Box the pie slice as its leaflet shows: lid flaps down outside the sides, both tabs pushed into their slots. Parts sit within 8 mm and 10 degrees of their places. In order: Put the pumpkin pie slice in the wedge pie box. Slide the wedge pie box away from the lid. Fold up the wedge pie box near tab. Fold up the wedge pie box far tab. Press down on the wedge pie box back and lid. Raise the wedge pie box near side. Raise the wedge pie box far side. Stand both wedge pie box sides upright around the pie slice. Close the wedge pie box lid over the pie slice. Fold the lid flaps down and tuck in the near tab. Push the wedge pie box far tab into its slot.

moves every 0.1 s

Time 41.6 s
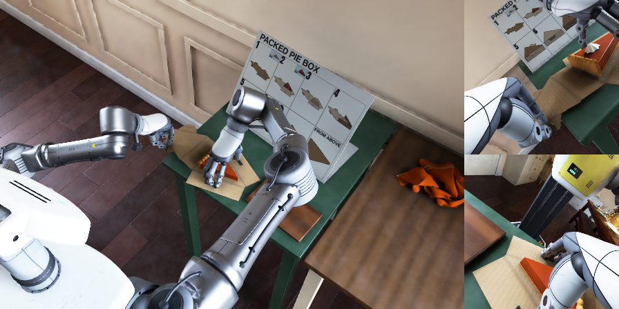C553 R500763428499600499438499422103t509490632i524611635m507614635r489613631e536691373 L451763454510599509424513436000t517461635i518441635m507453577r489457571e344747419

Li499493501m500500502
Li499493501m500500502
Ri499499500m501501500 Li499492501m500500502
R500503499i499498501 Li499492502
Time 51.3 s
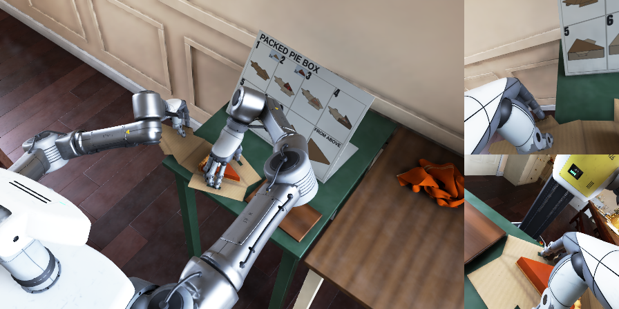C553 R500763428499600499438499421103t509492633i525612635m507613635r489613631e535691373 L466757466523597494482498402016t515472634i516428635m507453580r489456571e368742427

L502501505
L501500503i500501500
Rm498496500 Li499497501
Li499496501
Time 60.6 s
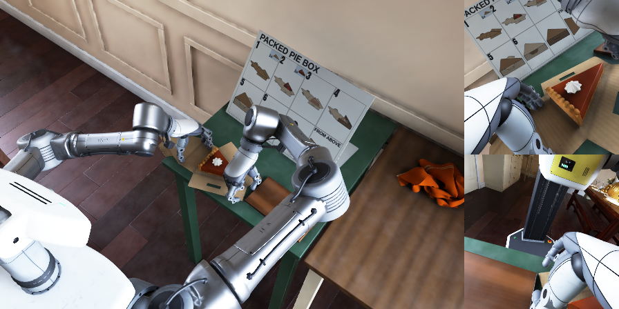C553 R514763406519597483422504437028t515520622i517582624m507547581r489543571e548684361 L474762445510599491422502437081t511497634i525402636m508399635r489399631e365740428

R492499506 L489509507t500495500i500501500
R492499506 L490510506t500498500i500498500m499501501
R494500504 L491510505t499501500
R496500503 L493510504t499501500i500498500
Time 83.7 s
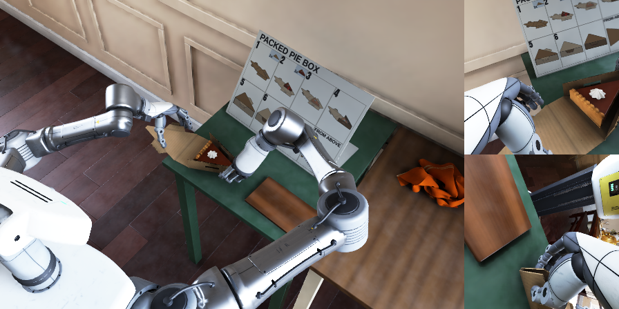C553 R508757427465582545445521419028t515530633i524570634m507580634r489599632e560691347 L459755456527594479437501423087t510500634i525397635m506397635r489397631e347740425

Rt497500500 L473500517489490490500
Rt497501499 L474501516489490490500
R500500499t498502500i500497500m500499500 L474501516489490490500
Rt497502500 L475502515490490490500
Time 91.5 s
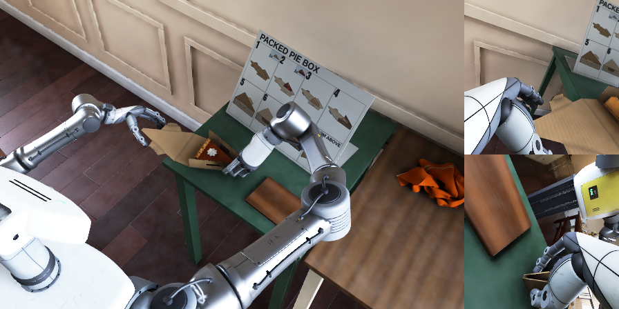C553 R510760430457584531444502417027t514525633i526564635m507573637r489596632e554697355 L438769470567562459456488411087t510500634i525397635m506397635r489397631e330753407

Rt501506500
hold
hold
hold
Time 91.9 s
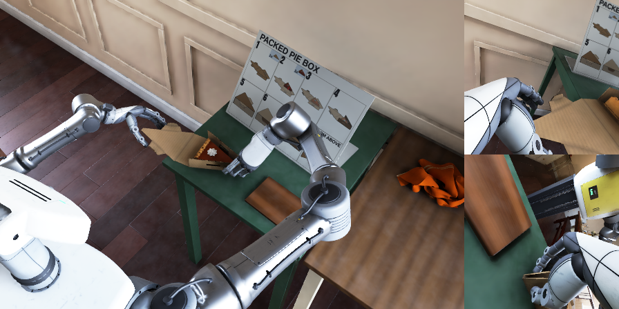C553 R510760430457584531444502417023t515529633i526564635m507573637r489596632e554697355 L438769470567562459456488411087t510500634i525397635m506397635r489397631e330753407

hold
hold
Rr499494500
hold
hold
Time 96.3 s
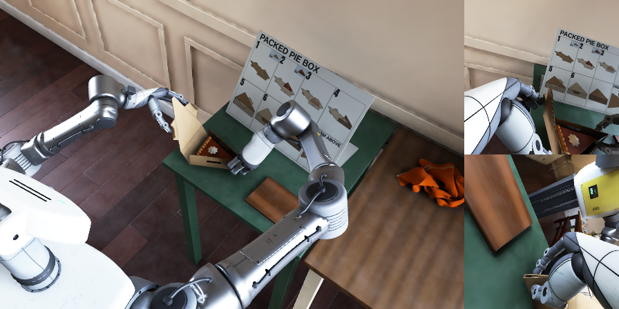C553 R510760431457584531444502417016t516532633i525560635m507569636r489574632e552697357 L464735456567566465458494409087t510501634i525397635m506397635r489397631e347747420

Rt500509498 L532486481508506504500
Rt500509498 L533490481509507505500
Rt500511497i499494498m500498500 L534494481510507506500
Rt500511497 L533497480510508507500
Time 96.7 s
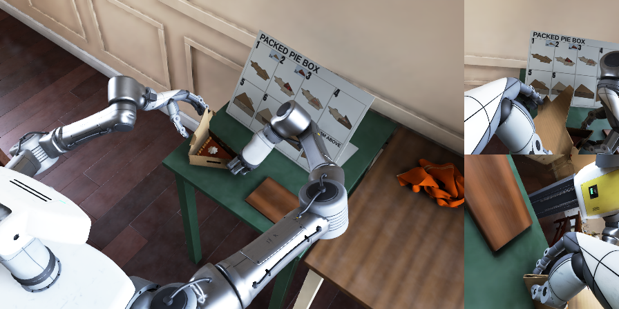C553 R510760431457584531444502417016t516532633i525560635m507568636r489574632e552697357 L478732449557576468450502414087t510501634i525397635m506397635r489397631e360742426

Rt500511497 L531501481510508509500
Rt500511498 L529505482511508510500
Rt500511498 L527510483511507511500
Rt500511497 L525513485511507512500
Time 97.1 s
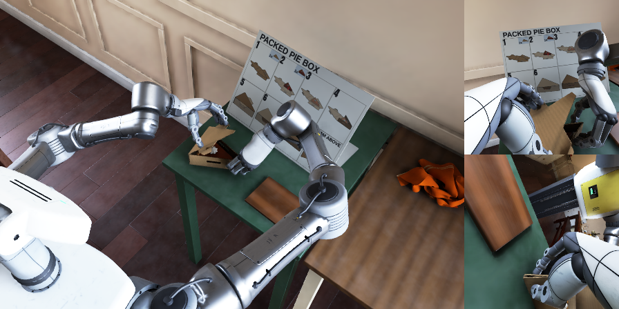C553 R510760431456584531444502417016t516532634i525560635m507568636r489574632e552697357 L490736442541588475440506420087t510501634i525397635m506397635r489397631e373736430

Rt500511497 L522515486510506513500
Rt500509497 L517515488509505513500
Rt500509498 L509509493506503508500
Rt500510497
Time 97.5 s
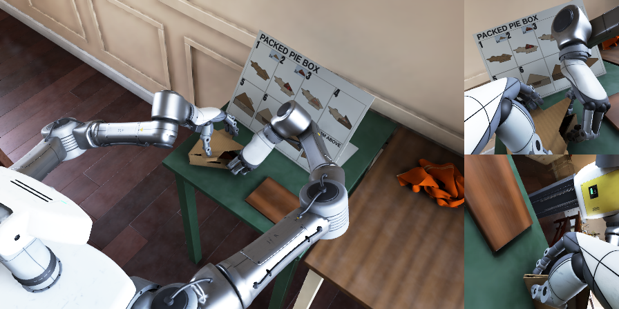C553 R510760431456584532444502417016t516532634i525560635m507568636r489574632e552697357 L496741439526595483434505425087t510501634i525397635m506397635r489397631e384731431

Rt500510497
Rt500511497i499493498m500497500
Rt500511497
Rt500511497
R499500500t500510498
Rt500509498i499494498 L498500500
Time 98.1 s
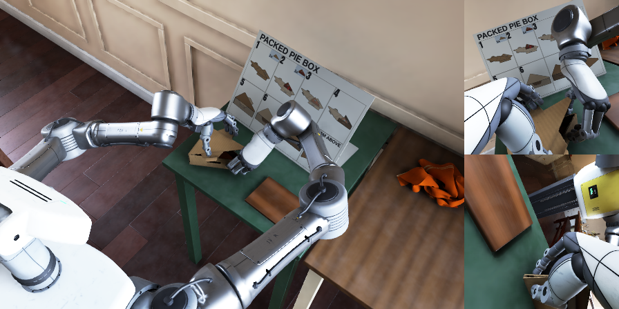C553 R510760431456584531444502417016t516532634i525560635m507568637r489574632e552697357 L496741439526595483434505425087t510501634i525397635m506397635r489397631e384731431

Rt500507498i499495498
Rt500506498i499496498
Rt500505499
Rt500505499i500496499
Rt500509498i500495498 L501504499501500501500t500501500i500499500m500499500r500499500
Rt500510498 L504512498502501503500
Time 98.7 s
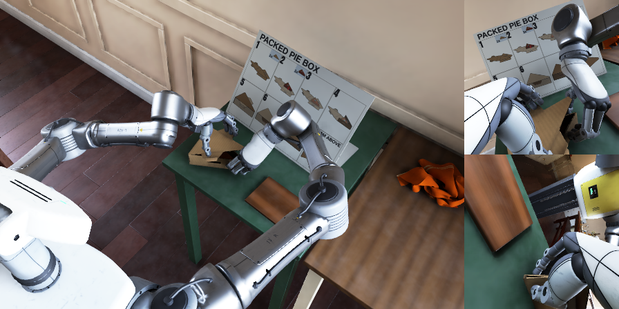C553 R510760431456584531444502417016t515531634i525560635m507568637r489574632e552697357 L496742439526595483434505425087t510501634i525397635m506397635r489397631e384731431

Rt500509498 L506518497502501504500r500499500e508501499
Rt500508498 L505518497502500504500
Rt500507498i499496499 L503514498
Rt500507498 L501511498501500501500
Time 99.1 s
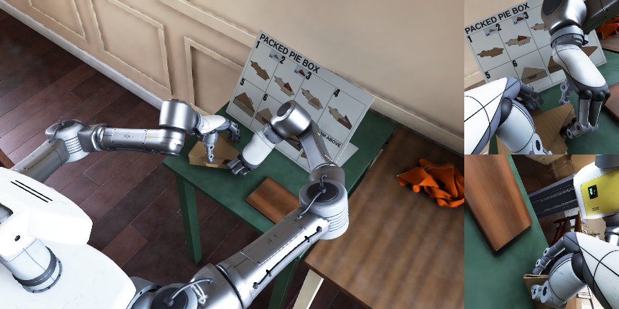C553 R510760431456584531444502417016t515532634i525560635m507568637r489574632e552697357 L498749438521597486433503425089t510502634i525396635m506396635r489396632e386732430

Rt500508498 L499508499
Rt500507498
Rt500507499m499498499 L499502500
Rt500506499
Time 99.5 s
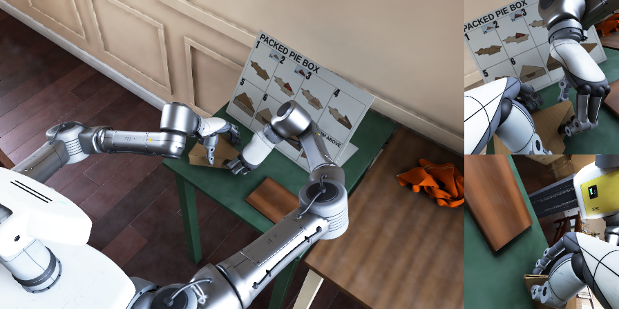C553 R510760431456584531444502417016t515531634i525560635m507568637r489574632e552697357 L498751438520597486433503426089t510502634i525396635m506396635r489396631e386733430

Lr500499500
hold
Rt501507498r499500500 Lt501496500i500504500m500503500
Rt501507498 L499503499t501493500i500507500m500501500
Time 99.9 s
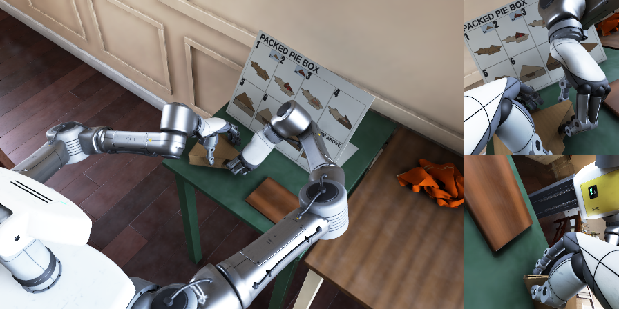C553 R510760431456584531444502417016t515531634i525560635m506568636r489574632e552697357 L498751438520597486433503426089t510502633i525397635m506396635r489395631e386734430

L499505499t502490500i500510500
Rt501508498 L499505500t500498500i500506500
Rt501509498i499495498 L499504500i500506500
Rt501509498 L499503500t500497500i500501500m500501500
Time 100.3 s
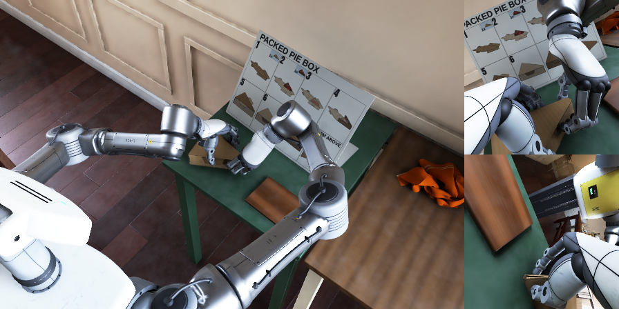C553 R510760431456584531444502417016t515531634i525560635m506568636r488574632e552697357 L498753438520597486433503426080t511498633i525407635m506397635r489395631e386735429

Rt500509498 L499502500t501491501i500503501m500502501
Rt500509498 L499502500t501488500i500503500m500502500
Rt500510497 L499502499t501489500i500505500m500503500r500501500
Rt500510498 Lt500491500i500505500m500505500
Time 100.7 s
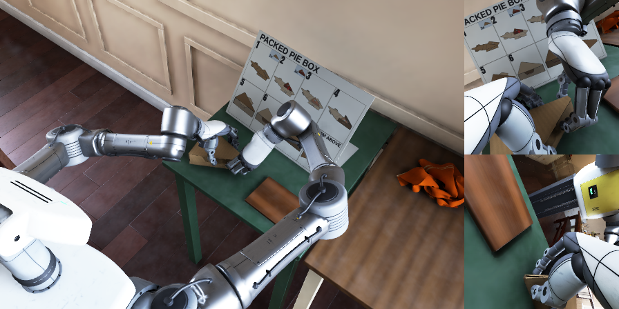C553 R510760431456584531444502417016t515531634i525560635m506568636r488574632e552697357 L498754438520597486433503426071t512491634i525409635m507398635r489395631e386735429

Rt500509498r501498499 L499501500t500490500i500507500m500508500
Rt500509498 Lt500489500i499507500r500502500
Rt500509498 Lt500489500i499507500
Rt500509498r500499500 Lt500488499i499507499
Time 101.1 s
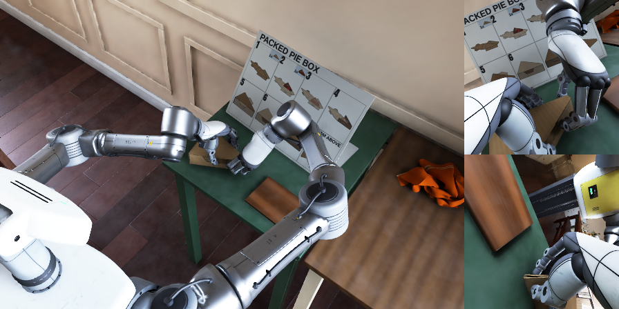C553 R510760431456584532444502417016t515532634i525560635m506568636r489574631e552697357 L498755438520597486433503425063t512488634i525413636m506404635r489397631e386736429

Rt500509498r500500501 Lt499488499i500508499m500503500r500502500
Rt500508498 Lt499488499
Rt500508498r500499500 Lt499489499m500503500
Rt500508498r500498499 Lt499489499r500502500
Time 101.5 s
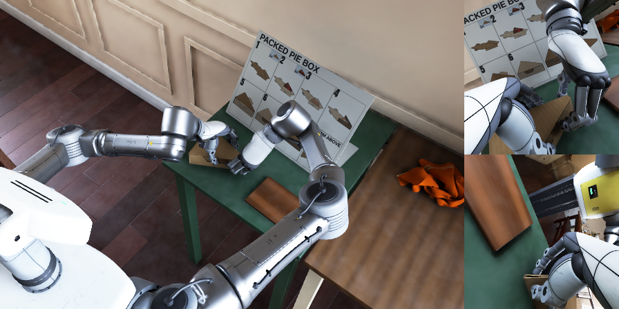C553 R510760431456584532444502417016t515532634i525560635m506568636r489574632e552697357 L498755438520597486433503425061t512487634i525414635m506406635r489399631e386736429

Rt500508498 Lt499489499
R499500499t500504499i499498499m500499500r500499500 Lt499495500i499503500m500501500r500501500
R501500498t500499500i500501500m500501500r500501501 L500498499t500501500i500500501m500499500r500499500
R502499497 L500497499i500499500r500498500
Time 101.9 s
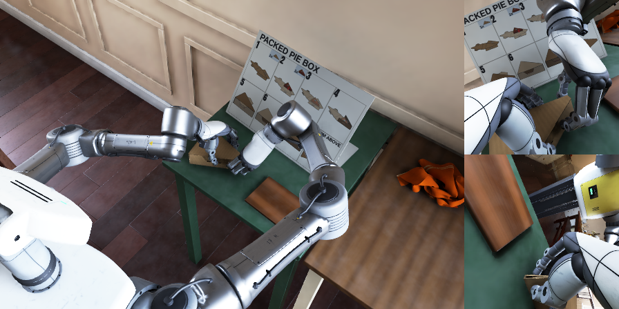C553 R511760431457584532444502417017t515531634i525560635m506568636r489574632e553697357 L498755438520597486433503425063t512488634i525412636m506405635r489400631e386736429

R504498496t500499500m500501500r500502500 L500496499t500501500m500499500r500497500
R506496495t500499500i500501500m500502500 L499492499i500499499m500498500
R509493494t500497500i500505500m500504500r500503500 L499487499t500501500i500498500m500498500r500497500
R511486493t499494500i500512500m500506499r500505500 L496480501t499505500i500494500m500495500r500495500
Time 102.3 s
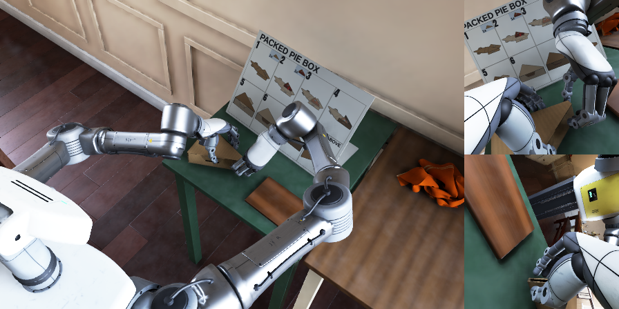C553 R514758429456584531444502417022t515529634i525563635m506571636r489576632e554697355 L498751438520597486433503425067t512490634i525411635m506403635r489396631e386734429

R514479491t498491500i500515500m500508499r500508500 L490472504t499509500i500488500m500492500r500492500
R514471491t498489500i500515500m500509499r500510499 L482466508t498511500i500487500m500490500r500492500
R512466492t498489500i500513501m500510500r500510499 L475462512t498511500i499489500m500489500r500494500
R509466494t498490500i500511501m500509500r500509500 L473466513t499509500i499493501m500492500e481477511
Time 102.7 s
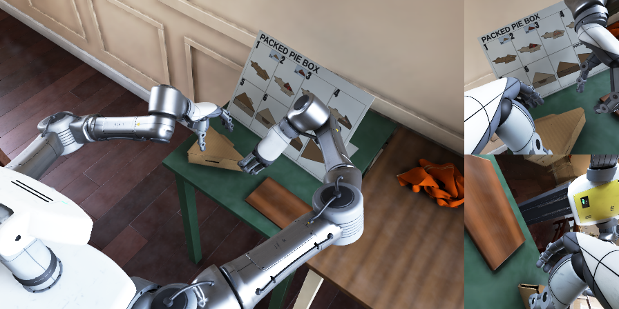C553 R521746426457584532444502418049t513516634i525582635m506583635r489588631e558690350 L490737442521597486434504425093t510503634i525396635m507391636r489387631e382727433

R507471495t499495500r500504500 L477473511i500494500m500496500e484482508
R503481497t500499500i500503500r500501500 L485483508i500497500m500500499e491490504
R501492498r500498500 L493493503m500502500e495495502
Rt500502500r500498500 L498499500m500502500e500500500
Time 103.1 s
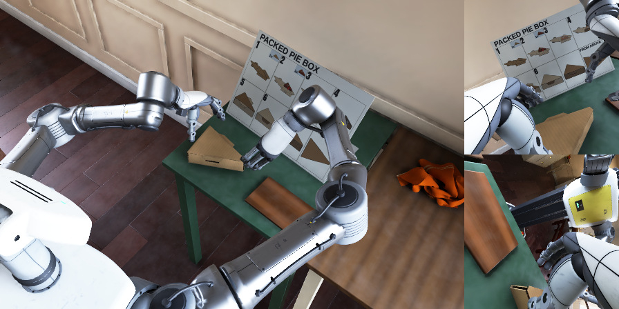C553 R522740425457584532444502417056t513514634i525586636m506587635r489590631e558686349 L485731445520597486433503426100t509507634i525392636m507390635r489387631e377722435

Rr500497500 Lm500502500e501500500
hold
hold
Lr500501500
R498498500 Lr500502500
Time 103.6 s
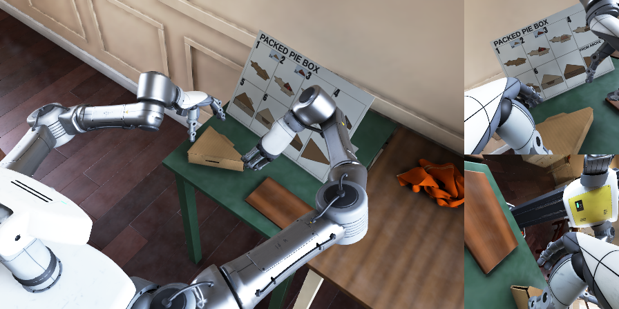C553 R522740425456584531444502417055t513515634i525586636m506587635r489588631e558686349 L485731445520597486433503426099t509507634i525392636m506391635r489387631e377722435

hold
Lr500503500
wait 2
L512515494499498500500t500499500i500502500m500503500r500501500
L524531489499495501500t501496500i500505500m500505500r500504500
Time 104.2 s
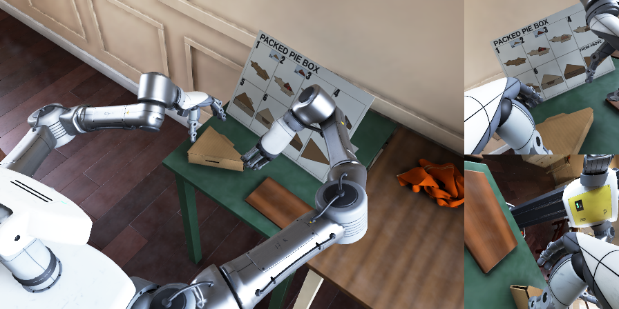C553 R522739425457584531444502417055t513515634i525586636m506587635r489587631e558686349 L487734444520597486434503425098t509506634i525392636m506392635r489390631e379723435

R499500499 L525536488499495501500r500505500
L518532491t501497500
L508525494500498500500t500495500i500503500m500503500
L502518497t500500499i500499500m500500501
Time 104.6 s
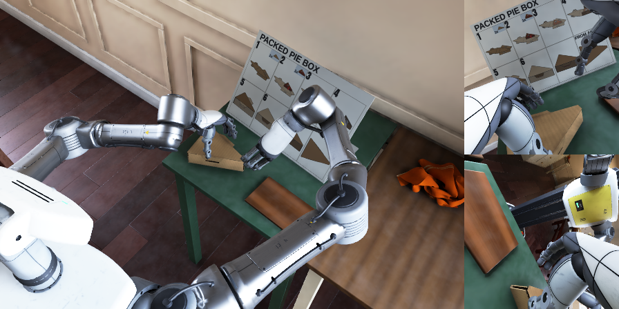C553 R522740425456584531444502417055t513515634i525586636m506587635r489587631e558686349 L495748440520597485438501421088t510501634i525397636m506397635r489395631e386731431

L500513499t500500499i500499500m500499500
L499509499t500502500m500499500
L499505499
hold
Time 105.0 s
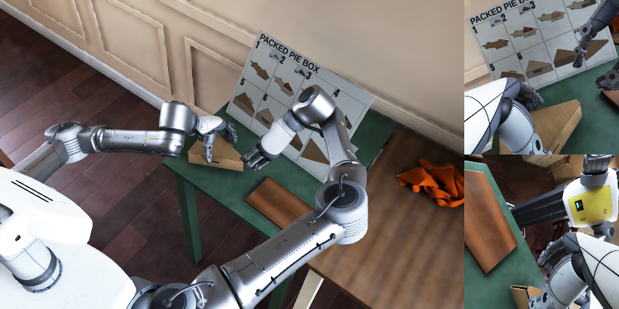C553 R522740425456584532444502417055t513515634i525586636m506587635r489587631e558686349 L496752440520597486438501421089t510502634i525396636m506396635r489395631e385734430

hold
Lr500501500
L498500500t500499500i500501500m500502500r499500500
L498502500t501496500i500504500m500505500r500499500
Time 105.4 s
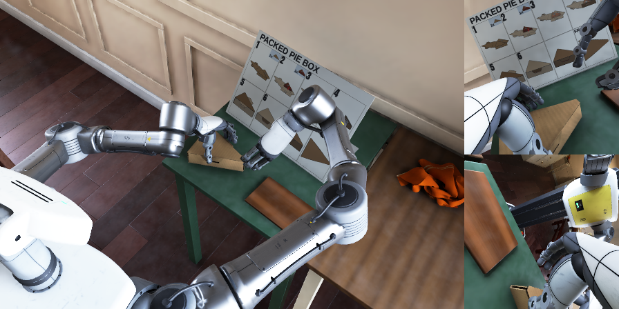C553 R522740425456584531444502417055t513515634i525586636m506587635r489587631e558686349 L496752440520597486438501421089t510502634i525396636m506397635r489395631e385734430

L498504499t501492500i500508500m500508500r500499500
L499504498t502490500i500510500m500510500
L499503498t502489500i500511500m500499500
L499502499t500498500i500499500m500499500
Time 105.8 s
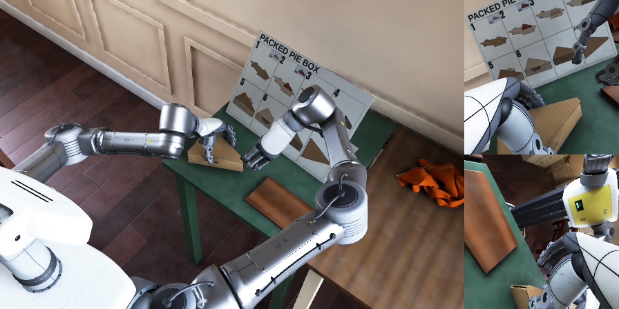C553 R522740425456584531444502417055t513515634i525586636m506587635r489587631e558686349 L495754440520597486438501421072t511494634i525407636m506403635r489395631e385735429

L498502499t500494500i500499500m500501500r500501500
L499503499t500490500i499502500m500505500r500502500
L499502499t500488500i499505500
Lt500486500i500508500m500509500r500502500
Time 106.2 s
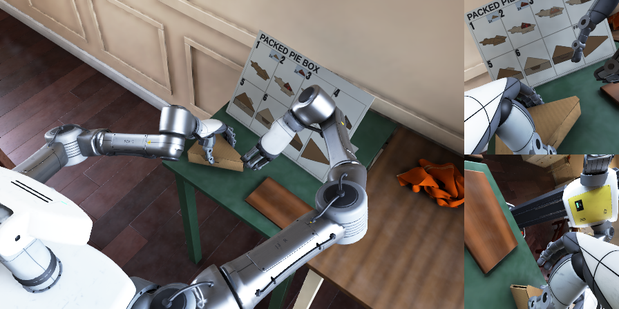C553 R522740425456584531444502417055t513515634i525586636m506587635r489587631e558686349 L495755440520597486438501421070t512491634i524406636m507402635r489396631e385736429

L498502500t500487500r500502500
Lt500487499r500502500
Lt500487499i500507500m500508499r500502500
Lt500487499r500502500
Lt500487499r500502500
Lt500486499r500502500
Lt500486499
Lt500490500i499505500m500505500
L499501499t500497500i500502500m500502500r500501500
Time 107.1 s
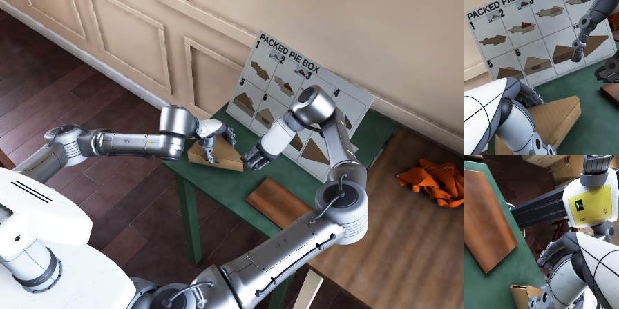C553 R522740425456584531444502417055t513515634i525586636m506587635r489587631e558686349 L495755440520597486439501421069t512491634i525408636m507404635r489399631e385736429

L499500499t500501500i500499500m500499500r500499500
L499499499
L499497499t500501500i500499500m500499500r500498500
L499491499i500499500m500499500r500498500
L498484500t500503500i500497500m500497500r500496500
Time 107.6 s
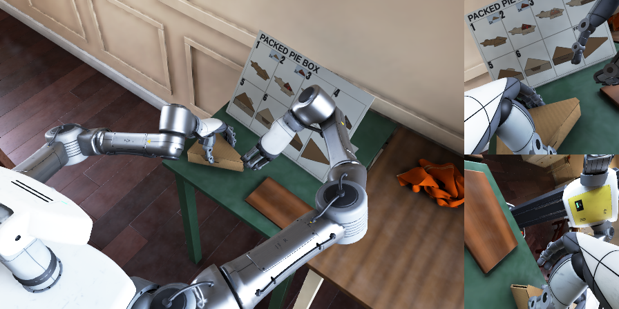C553 R522740425456584531444502417055t513515634i525586636m506587635r489587631e558686349 L495753440520597486439501421072t512492634i525407636m507402635r489396631e385735429

L494476503t499508500i500493500m500494500r500494500
L488470506t498512499i500490500m500491500r500492500
L482465510t498512500i500488500m500490500r500493500e489477511
L478464513e485477511
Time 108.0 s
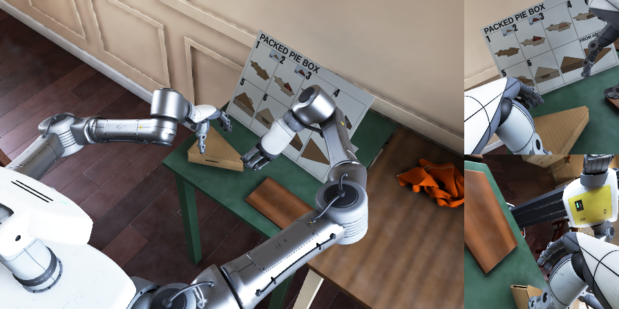C553 R522740425456584531444502417055t513515634i525586636m506587635r489587631e558686349 L490740443520597486439501421097t509506634i525394636m507392635r489388631e382728433

L479469512m499497500
L484478509m499501500
L491488505
Lm500501500r500501500
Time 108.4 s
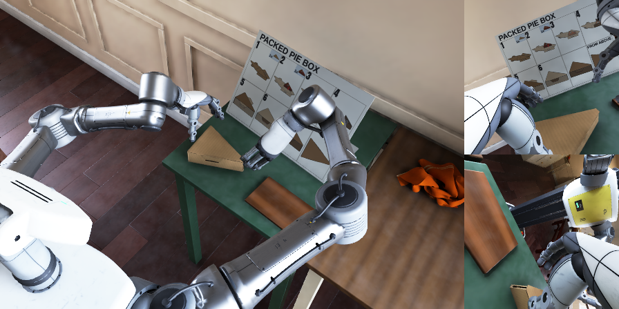C553 R522740425456584531444502417055t513515634i525586636m506587635r489587631e558686349 L485732447520597486439501421099t509507634i525392636m506391635r489387631e378722435

Lr500502500
hold
Lr500502500
Lr500502500
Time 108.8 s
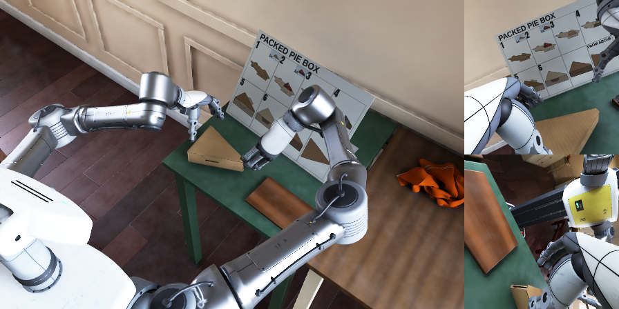C553 R522740425456584531444502417055t513515634i525586636m506587635r489587631e558686349 L485733447520597486438501421099t509507634i525392636m506391635r489389631e378722435

hold
hold
hold
hold
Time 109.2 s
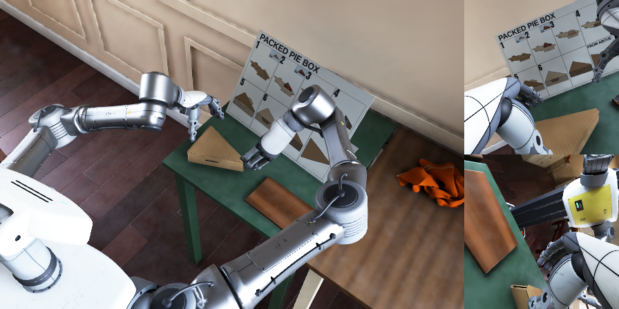C553 R522740425456584531444502417055t513515634i525586636m506587635r489587631e558686349 L485733447520597486438501421099t509507634i525392636m506391635r489390631e378722435

done
